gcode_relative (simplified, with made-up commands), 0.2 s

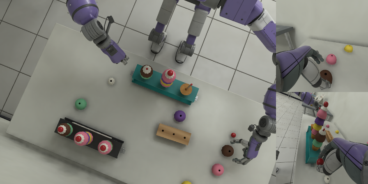R 401 -185 934, -15 9 -98, 50 87 0, 18, tips 15 30 124, 23 63 125, 6 62 125, -10 43 56. L 607 466 813, 28 -50 -82, -87 -50 0, 65, tips 15 -7 125, 24 -87 125, 6 -88 125, -10 -40 66. Base. Camera 695 16 2256, -12 -5 -99, -37 93 0

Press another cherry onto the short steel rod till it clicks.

T1 G91 G1 X13.2 Y33.3 Z26.7 A0.0 B0.0 C0.0 S3.1
T2 G91 G1 X0.0 Y0.0 Z0.0 A0.0 B0.0 C0.0 S65.7
